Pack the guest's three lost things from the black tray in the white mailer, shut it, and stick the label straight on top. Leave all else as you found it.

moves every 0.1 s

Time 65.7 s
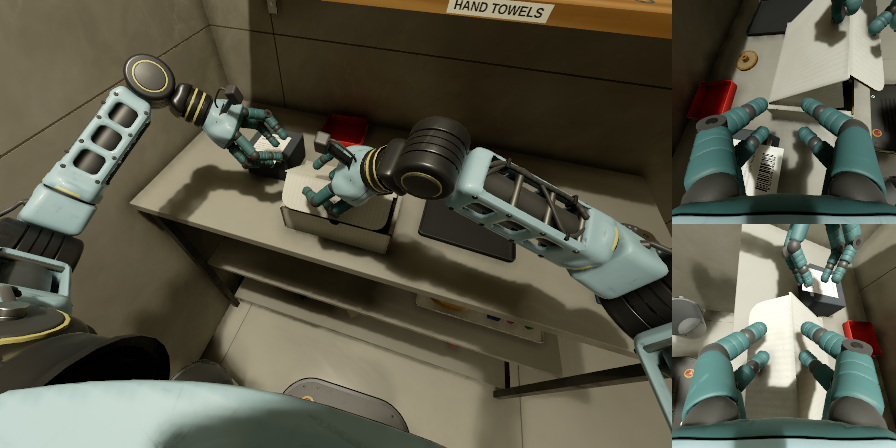C554 R491587335442565548532464587034t519475631i519525631m481525631r481475631e589573276 L467590365577564506489523403034t519525631i519475631m481475631r481525631e395580293 E516554

L539486532482489505500
L544496531482488505500
L548507529482488506500
L550520525483488506500
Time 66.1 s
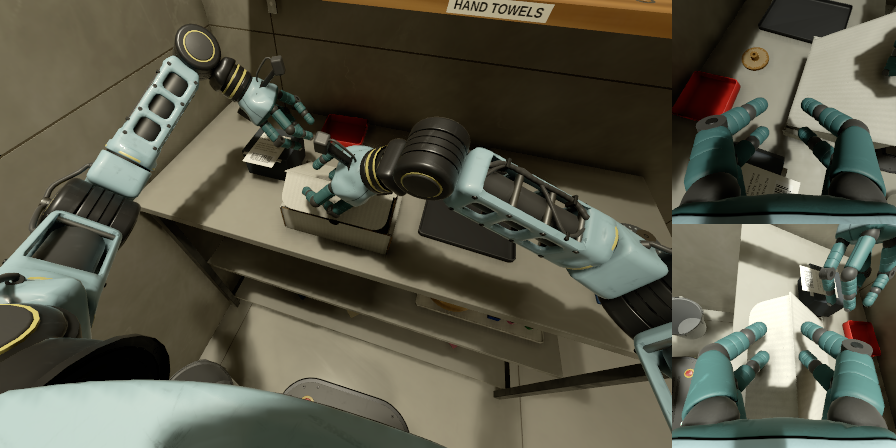C554 R491587335442565549532464587034t519475631i519525631m481525631r481475631e589573276 L481589375572569501501500400034t519525631i519475631m481475631r481525631e411578308 E516554

L551529521484488507500
L548534516486488507500
L543535511488489507500
L537534506490491506500
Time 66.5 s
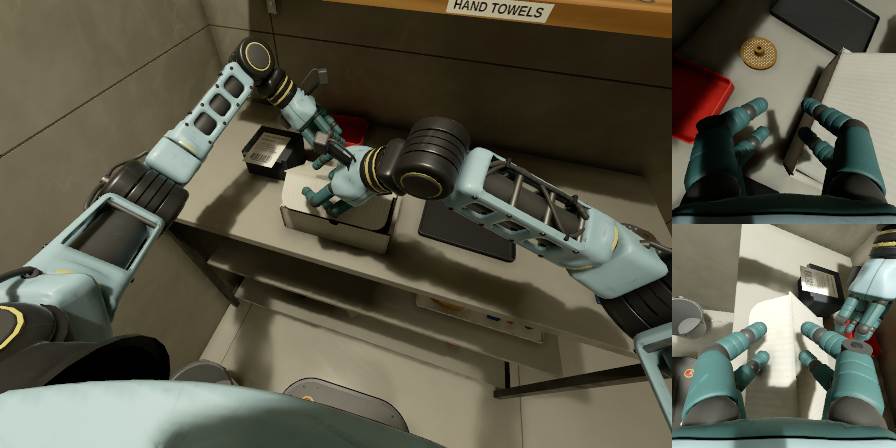C554 R491587335442565549532464587034t519475631i519525631m481525631r481475631e588573276 L497601381566575497514483403034t519525631i519475631m481475631r481525631e427576315 E516554

R501500499501500500500 L530531502492492505500
R501503501507500498500 L520524496495494504500
R501505502514500495500 L510516491497496502500
R502508504519500494500 L503509491
